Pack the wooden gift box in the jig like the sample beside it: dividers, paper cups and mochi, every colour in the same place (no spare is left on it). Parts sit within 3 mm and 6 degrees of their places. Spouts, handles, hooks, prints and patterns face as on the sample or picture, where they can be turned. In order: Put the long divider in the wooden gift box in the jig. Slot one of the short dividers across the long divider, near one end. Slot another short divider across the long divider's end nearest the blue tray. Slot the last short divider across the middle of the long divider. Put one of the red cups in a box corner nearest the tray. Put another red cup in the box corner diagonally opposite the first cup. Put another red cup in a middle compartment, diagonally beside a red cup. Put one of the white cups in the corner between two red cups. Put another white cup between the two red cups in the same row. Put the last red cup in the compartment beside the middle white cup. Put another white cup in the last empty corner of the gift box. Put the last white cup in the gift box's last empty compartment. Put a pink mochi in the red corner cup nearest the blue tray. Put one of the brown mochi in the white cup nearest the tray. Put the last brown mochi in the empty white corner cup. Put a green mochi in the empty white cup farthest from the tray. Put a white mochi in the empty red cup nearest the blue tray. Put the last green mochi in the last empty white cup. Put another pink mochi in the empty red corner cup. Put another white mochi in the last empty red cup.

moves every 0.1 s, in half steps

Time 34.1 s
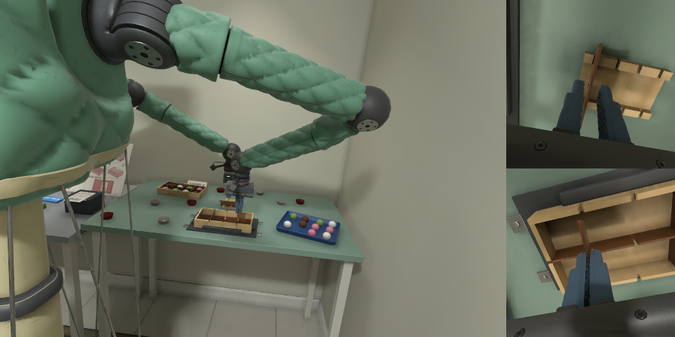C515 R498617515501600510400500506002e575501432 L484620566501600500508500600016e370508551

hold
R496512496502500500500 L498516500500498502500
R496522494 L498532502
R496526496 L498540500e528530480
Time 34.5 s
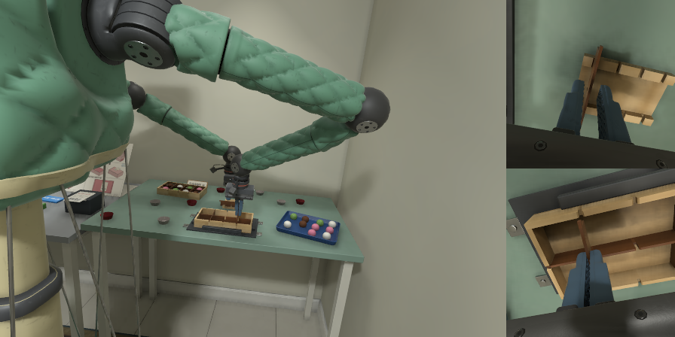C515 R498620514501599511400500507002e575502432 L484624566500600500507500600016e372510550

R498522496 L498536500
R496514494 L498526500
R497510490 L496516498500500500484
R497506492496500500500
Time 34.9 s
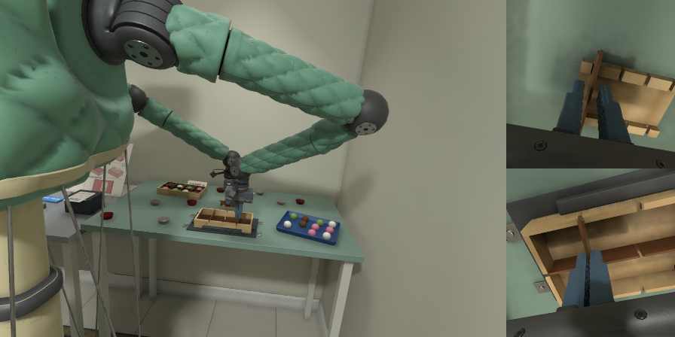C515 R498623514501599511400500507002e574503433 L484629566500600500507501600015e373513548

R496506496490500501500
R498508500484500501500
R498512502484500501500
R498518502488500499500
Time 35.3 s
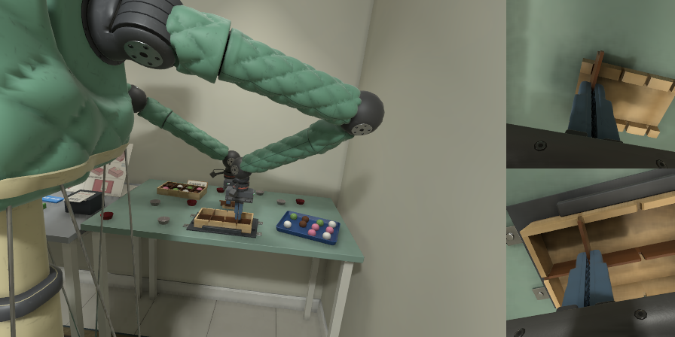C515 R498624514500600502400500507002e573504436 L484629566500600500507500600002e373513548

R498522500492500499500
R498526500494500500500
R498526500494500502500
R498520500
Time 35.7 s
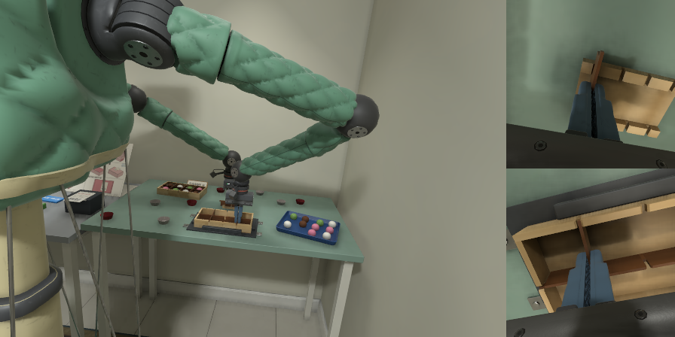C515 R498628514499600496400500507002e572506439 L484629566500600500507500600002e373513548

R498512498498500500500
hold
hold
R498512498500500500514
hold
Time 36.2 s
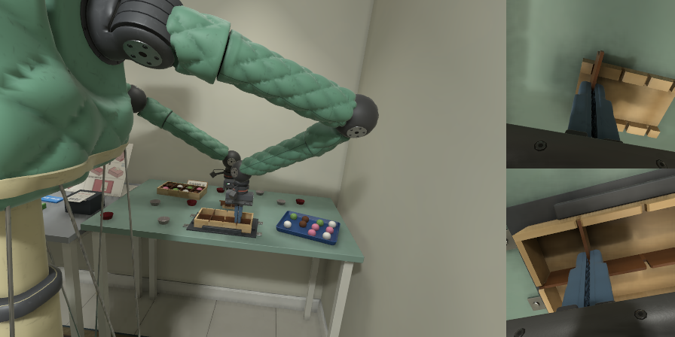C515 R498628514500600496400500507002e572506440 L484629566500600500507500600002e374514548

hold
hold
R498482500
R498456498e506476498 L496500498
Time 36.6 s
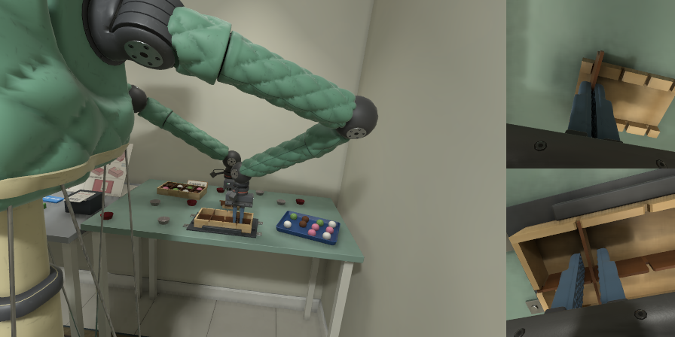C515 R498629514500600496400500507016e572507440 L484629566500600499507501600002e373513548

R511444511500504500500 L496488498
R533454537500508500500 L496464498
R555474560500512498490 L498444494500494500500
R568492574500516498500 L497436484500484498500e497462514
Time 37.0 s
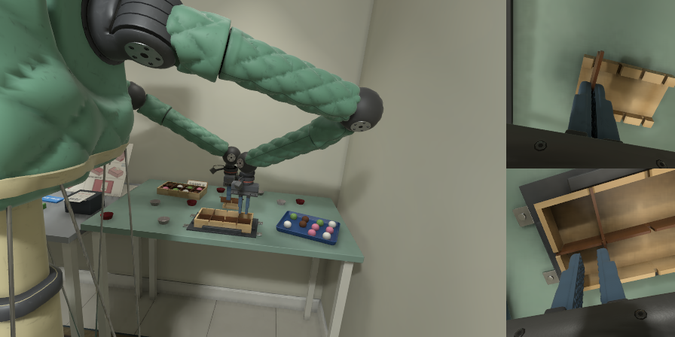C515 R505619522500600496401500512011e573501439 L484622566500600500505500600002e371509550

R572502578502516500500 L498452470500476498500e499472508
R574504578502516500500 L499474462502468498500e504488502
R572504576502516498500 L500496454502464498500e510508495
R572502578502518498500 L500500454502462498500e508508495
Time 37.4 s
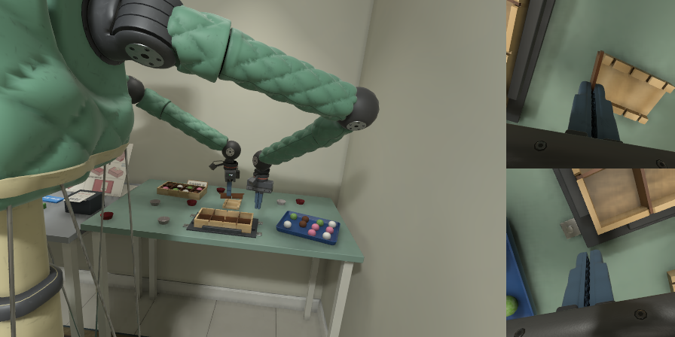C515 R521620538499600497403500524002e572501443 L484616558501600501483499599002e369504553

R572502578502516498500 L497500456502462498500e508508495
R574504578502516498500 L497504456500460498500e506508494
R572502578502516498500 L497502458502462498500
R572502576502518498500e476512556 L497502458502462498500
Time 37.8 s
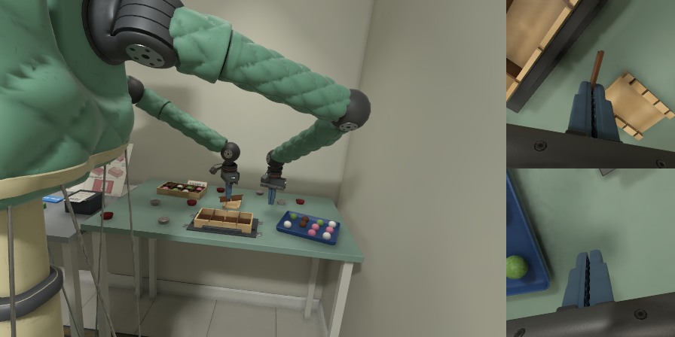C515 R536620555500600498406500535002e569503450 L484616550502600503457498590002e369504553

R572504578502518498500 L498502454502462498500
R574502580502516498500 L498502454502462498500
R574504578502516498500 L498502454502462498500
R572502576502516498500 L497502456502462498500
